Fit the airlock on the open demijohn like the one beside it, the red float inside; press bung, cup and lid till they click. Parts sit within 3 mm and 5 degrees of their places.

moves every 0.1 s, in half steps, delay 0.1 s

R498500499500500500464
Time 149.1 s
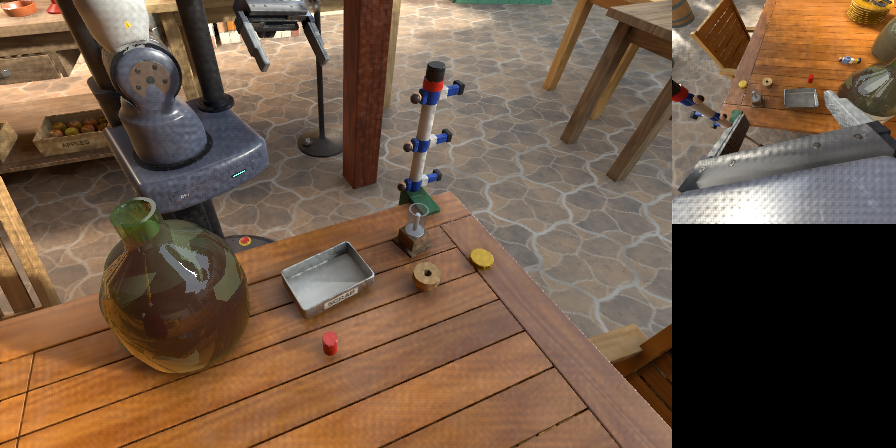C546 R481566402542558430424480438110e400480408

R506506492502500501500
R515516482504500501500
R531532466508498503500
R545548451511498505500
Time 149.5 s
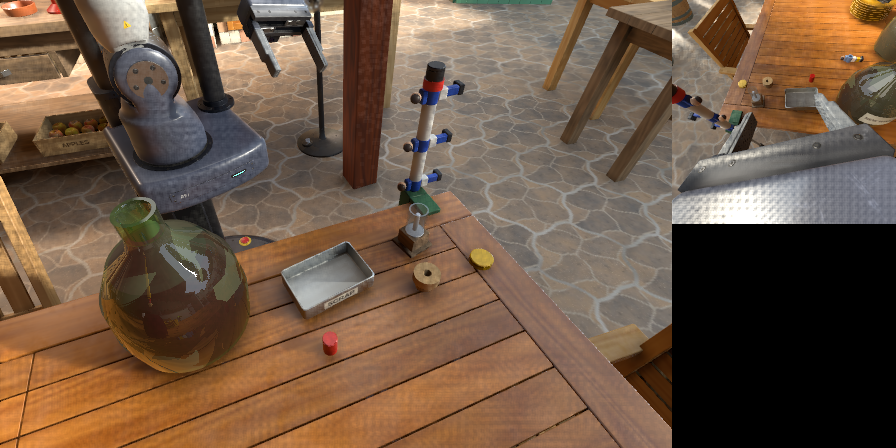C546 R485570398541561432425481437077e403480410

R555558439513498506500
R562564433515498506500
R563564435515498506500
R562564436515498506500
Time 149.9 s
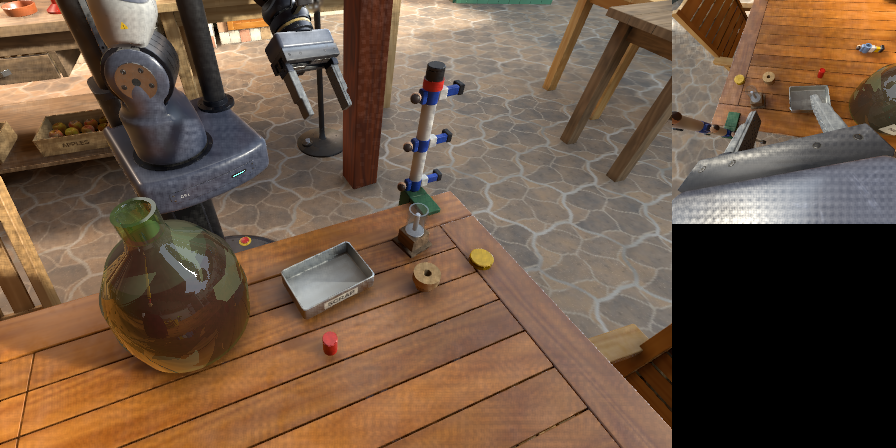C546 R498584385539570440426484435074e419480415

R564564437515496506500
R567566437515496506500
R567566440514498508500
R566566441514498508500
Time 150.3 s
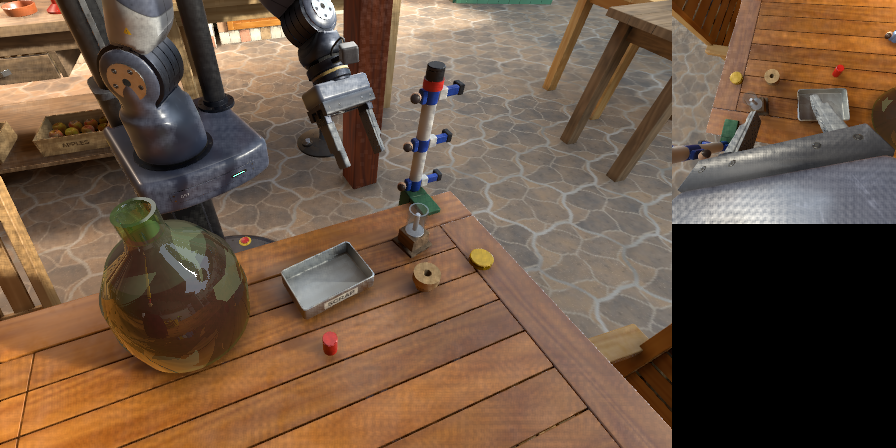C546 R512598372536578449428488432074e441485410

R563566442515498506500
R564568440515498506500
R562568443517496507500
R560572447517496507500
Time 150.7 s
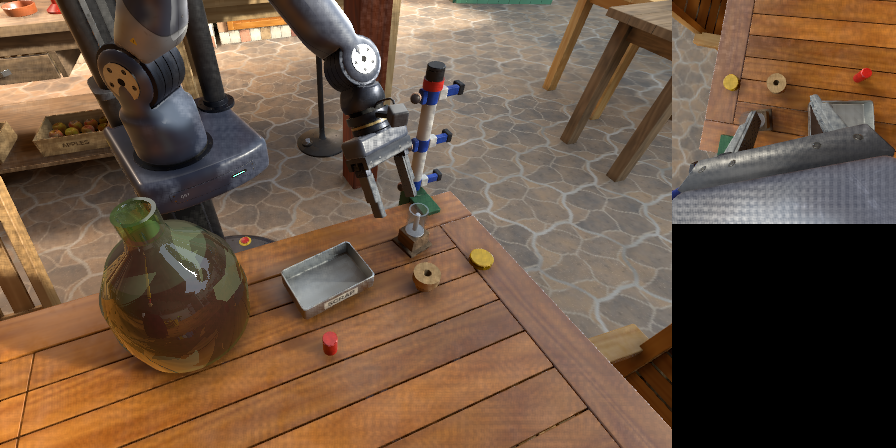C546 R526613359532586459430493429074e459495399

R553576452519498508500
R549580459520498507500
R535566471517496504500
R521550481512498504500
